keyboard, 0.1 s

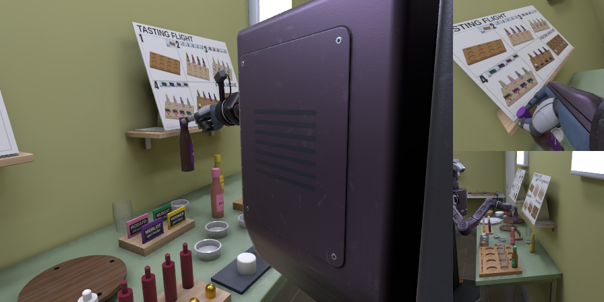R -106 48 741, -96 26 14, 15 3 99, 7, tips 12 26 104, 13 53 105, 6 38 52, -8 34 48, -18 34 43. Base. Camera 1178, -1 18 98, 100 4 0

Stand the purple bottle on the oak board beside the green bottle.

> d18 r2 w16 e4 x7
